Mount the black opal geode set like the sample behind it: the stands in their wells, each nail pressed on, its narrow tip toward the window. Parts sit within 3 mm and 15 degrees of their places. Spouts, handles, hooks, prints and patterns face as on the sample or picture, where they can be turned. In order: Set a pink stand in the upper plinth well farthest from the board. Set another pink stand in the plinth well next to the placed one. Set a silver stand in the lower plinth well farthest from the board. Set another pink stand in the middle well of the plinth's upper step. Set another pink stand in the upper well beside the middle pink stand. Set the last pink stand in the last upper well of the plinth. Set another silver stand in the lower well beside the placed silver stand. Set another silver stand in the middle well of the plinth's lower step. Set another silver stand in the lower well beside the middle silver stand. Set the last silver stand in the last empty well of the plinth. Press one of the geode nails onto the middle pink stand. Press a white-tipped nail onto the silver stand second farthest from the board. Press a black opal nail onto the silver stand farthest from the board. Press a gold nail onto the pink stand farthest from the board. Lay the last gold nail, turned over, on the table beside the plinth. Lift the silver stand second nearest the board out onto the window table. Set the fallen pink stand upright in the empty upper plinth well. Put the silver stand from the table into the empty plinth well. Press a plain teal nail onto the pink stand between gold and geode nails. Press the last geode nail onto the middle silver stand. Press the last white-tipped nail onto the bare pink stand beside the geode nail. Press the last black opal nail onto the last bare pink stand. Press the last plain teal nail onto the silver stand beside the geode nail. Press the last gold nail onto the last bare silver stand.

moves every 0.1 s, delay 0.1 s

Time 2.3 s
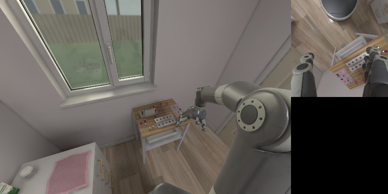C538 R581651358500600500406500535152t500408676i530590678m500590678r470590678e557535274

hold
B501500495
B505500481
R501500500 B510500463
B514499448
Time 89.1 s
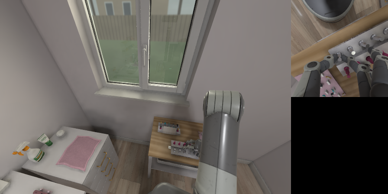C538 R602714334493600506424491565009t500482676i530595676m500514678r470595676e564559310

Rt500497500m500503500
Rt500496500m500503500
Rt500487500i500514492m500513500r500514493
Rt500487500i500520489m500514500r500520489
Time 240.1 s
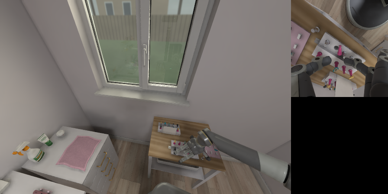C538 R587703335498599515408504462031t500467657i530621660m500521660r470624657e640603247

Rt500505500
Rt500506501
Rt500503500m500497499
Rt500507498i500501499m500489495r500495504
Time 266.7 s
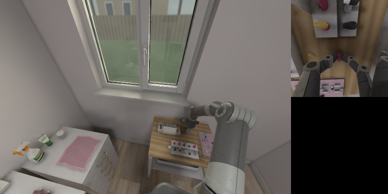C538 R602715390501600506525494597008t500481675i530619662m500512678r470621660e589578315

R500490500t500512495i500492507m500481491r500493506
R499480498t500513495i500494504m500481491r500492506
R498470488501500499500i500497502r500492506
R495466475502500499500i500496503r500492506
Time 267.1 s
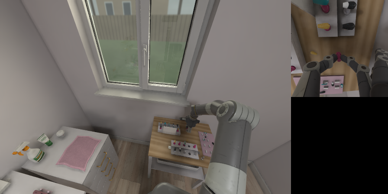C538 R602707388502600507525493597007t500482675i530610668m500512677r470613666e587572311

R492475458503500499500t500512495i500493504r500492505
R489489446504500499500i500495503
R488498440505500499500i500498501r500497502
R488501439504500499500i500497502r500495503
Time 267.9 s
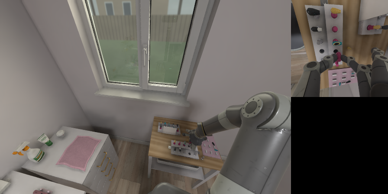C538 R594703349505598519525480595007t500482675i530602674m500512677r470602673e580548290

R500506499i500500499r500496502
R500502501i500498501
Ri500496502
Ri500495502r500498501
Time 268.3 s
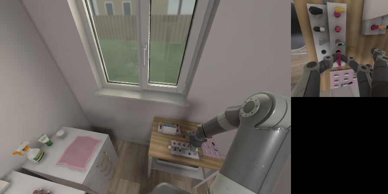C538 R594705348505598518525481595007t500482675i530600674m500512677r470598675e581549291

hold
hold
Ri500497501r500498500
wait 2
R500505500502500499500r500499500
R500509501503500499500
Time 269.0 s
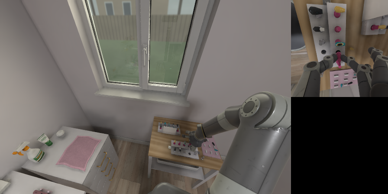C538 R594705349505598519525480595007t500482675i530595676m500512677r470595676e580549292

R500508501
R501504500501500500500
R500502498500500500500
R499502497499500500500
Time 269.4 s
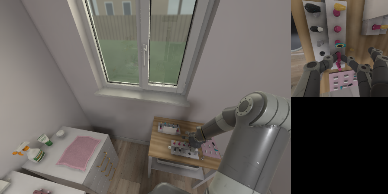C538 R594708349505598521525479595007t500482675i530594676m500512677r470594676e580551294

R500505501495500501500
R502506504491500502500
R502504503493500502500
R500501501e507504499
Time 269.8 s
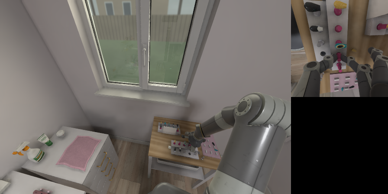C538 R594710349503599512525488596007t500482675i530594676m500512677r470594676e583554295

hold
hold
Rt500509497m500485494
Rt500503499m500495498
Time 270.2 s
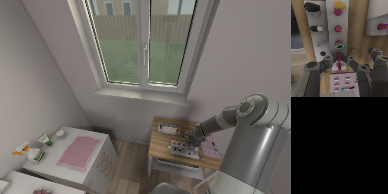C538 R594709349503599512525488596007t500482675i530594676m500512678r470594676e584554295

Rt500499500m500501500
Rt500498500m500502500
Rt500496500m500503500
Rt500495500m500503500
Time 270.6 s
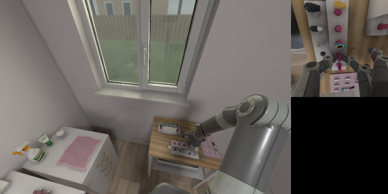C538 R594710349503599512525488596012t500480675i530594676m500515678r470594676e584554295

Rt500490500i500514493m500512500r500514493
Rt500493500i500517491m500510500r500520489
Ri500523486m500508500
Ri500517488r500517488
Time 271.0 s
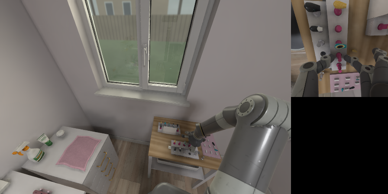C538 R594710349503599512525488596030t500472675i530614666m500526678r470613666e584554295

R500499500i500513490r500512491
R500493500r500509493
R502486498500501500500i500504496r500505496
R508480492500505500500i500502498
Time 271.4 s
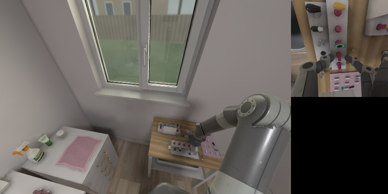C538 R595707349503599512525487596031t500472675i530623658m500526678r470623658e583552293

R514479484499510501500i500502499
R521485476498515501500
R527494469497519501500
R530500467497521502500
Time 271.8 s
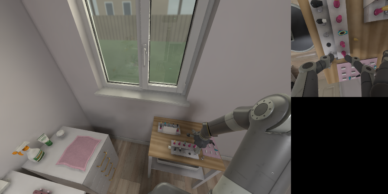C538 R605700337504600508549491587031t500472675i530625657m500526678r470624657e584547285

R530503467497520502500
R524509473498516501500
R516514482499512500500
R509513491499506500500
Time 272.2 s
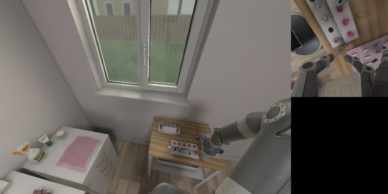C538 R614705327504600505567494574031t500472675i530625657m500526678r470624657e588548282

R503509497
R501504500
hold
hold
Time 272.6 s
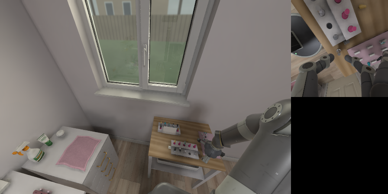C538 R615706327504600505567494574031t500472675i530625657m500526678r470624657e590549284

hold
R499505500t500503500m500496500
R500510501t500504500m500495500
R500516501m500495500
R500519501t500504501m500495500
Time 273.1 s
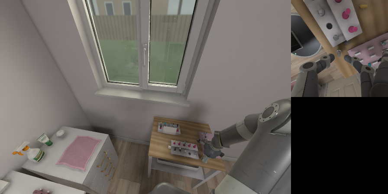C538 R615710327504600505567494574024t500475675i530625657m500522678r470624657e591552287

R500515500t500504501m500495500
R500508500t500504500m500495500
Rt500505500m500495500
Rt500506500m500495500
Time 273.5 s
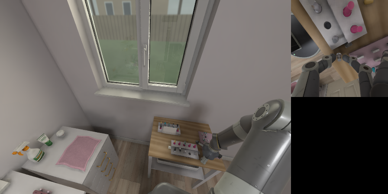C538 R615715327504600505567494574015t500479676i530625657m500517678r470624657e593555290

Rm500495500
Rt500505500m500495500
Rt500504498i500498501m500492497r500499501
R500499500t500509496i500495505m500485493r500493506
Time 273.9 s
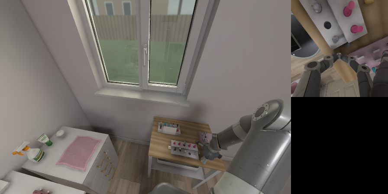C538 R615715327504600505567494574009t500482677i530625657m500515679r470624657e592555290

R500492500500501500500t500513494i500493506m500479489
R497484500500502500500i500492506m500480490r500492506
R485479499501505499500t500514495i500492506m500480491r500492506
R473479498503510497500i500492506r500492506
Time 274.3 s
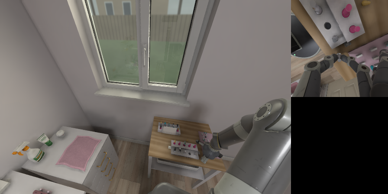C538 R613710327505600505569493572007t500483676i530616664m500513678r470616664e588550287

R469486498503512496500i500492505r500492505e465483501
R469495498502511497500i500492505r500492505e468490507
R470500498502511497500t500513494i500492505r500492505e466494511
R470500502502511497500i500492505r500492505e464496513
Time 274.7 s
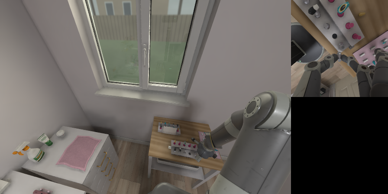C538 R600705326510599508580487559007t500483676i530607670m500513678r470607670e572545289

R472499506502511496500i500492505r500492504e462498514
R478501511502509497500
R490504520501505498500
R500506523m500479491r500496502
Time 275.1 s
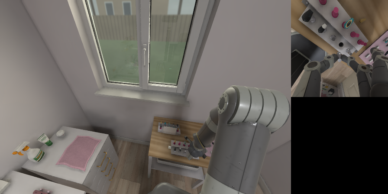C538 R590706330516598509587481546007t500483676i530599675m500513678r470598675e560546295

R503507516
R503506505
R501503501
hold
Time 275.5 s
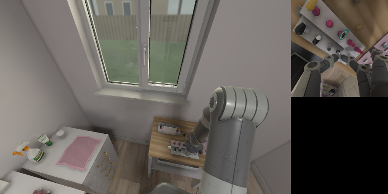C538 R591708335517598509587481546007t500483675i530598675m500513678r470595677e561548299

hold
hold
hold
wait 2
R501505500501501499500
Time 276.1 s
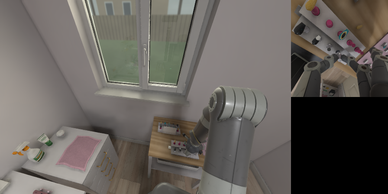C538 R591708335517598509587481546007t500483675i530598675m500513678r470595677e560548299

R501509500502501498500
R500508501501500498500
R500504500
R499502499
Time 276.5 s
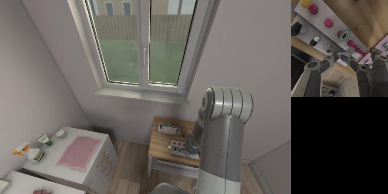C538 R591712335519598510587478545007t500483675i530598675m500513678r470595677e557551303

R498502499499500501500
R500504500498500504500
R504505502497500507500
R505504502497500507500
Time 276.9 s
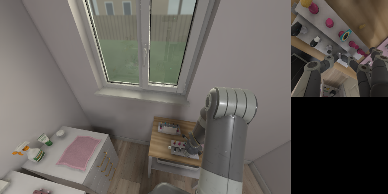C538 R591713335514599507588484545007t500483675i530598675m500513678r470595677e565552302

hold
hold
hold
hold
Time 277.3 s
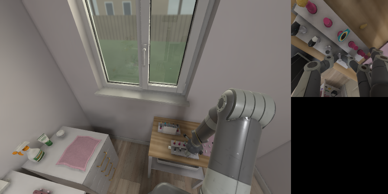C538 R592714336511599506588488545007t500483675i530598675m500513678r470595677e570552301

Rt500506498m500489496
Rt500501500m500499500
Rt500498500m500501500
Rt500497500m500503500
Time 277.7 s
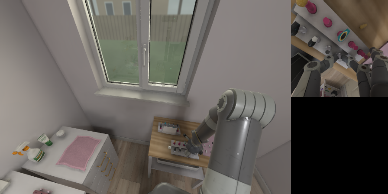C538 R592714336511599506588488545009t500482676i530598675m500515679r470595677e570552301

R500501500t500496499m500503499
Rt500492500i500507496m500509499r500509496
Rt500486500i500515491m500515499r500517491
Rt500489500i500516490m500513500r500518489
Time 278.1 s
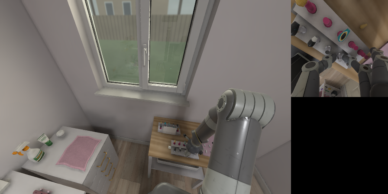C538 R592714336511599506588488545024t500475676i530604672m500523678r470602673e570552301

Ri500514490m500508500r500514490
Rt500495500i500512491r500513491
Ri500510492r500512491
Ri500507494r500509493
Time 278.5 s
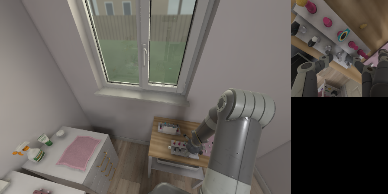C538 R592714336511599506588488545038t500468675i530622659m500529678r470622659e570552301

R500496500t500498501m500502501
R500490500t500498501
R502480502t500500501i500504497r500502498
R506469505499502501500t500501500
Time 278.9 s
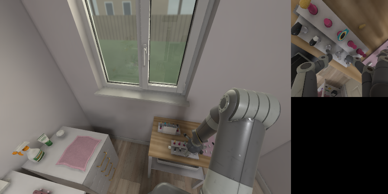C538 R592707336511599506588488545042t500466676i530623659m500531679r470623659e570549297

R514468511498505503500i500503497
R524476519498507505500e518498487
R530488525498509506500e523509500
R531497527497510506500
